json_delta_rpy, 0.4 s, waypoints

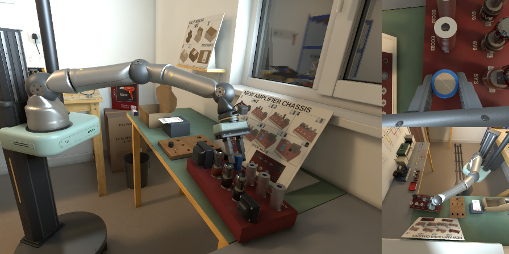R 810 -4 94, 34 -37 -86, -73 -68 0, 33. Base. Camera 818 -646 411, -24 91 -33, 96 28 6

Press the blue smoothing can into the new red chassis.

{"arm": {"position": {"x": -0.1, "y": 0.1, "z": -20.3}, "rotation": {"roll": 0.1, "pitch": 0.2, "yaw": 0.0}, "grip": 0.00}}
